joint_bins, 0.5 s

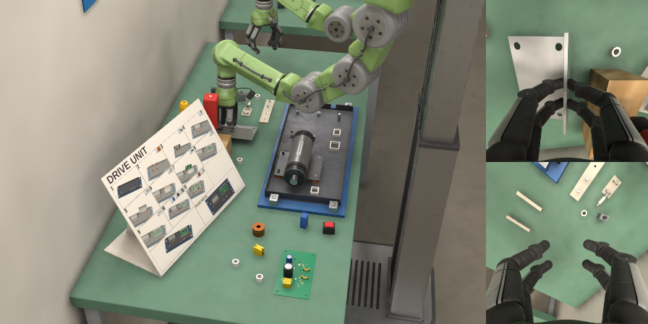R joints 20 -12 68 59 115 154 57, 474 -342 168, 0 1 -100, 79 61 1, 51, tips 19 -34 147, 18 33 146, -18 33 146, -18 -33 146. L joints -24 19 19 65 126 132 64, 529 22 59, 0 11 -99, 1 99 11, 0, tips 18 5 144, 18 -9 146, -18 -9 146, -18 5 144. Torso joints 814. Base. Camera 106 1711 1246, 17 -78 -61, -98 -20 -2

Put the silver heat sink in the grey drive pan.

128 128 128 128 128 128 128 103 128 128 128 128 128 128 128 128 128 128 128 128 141 118 137 147 154 137 117 0 128 129 129 128 129 126 128 129 127 128 129 130 128 128 128 128
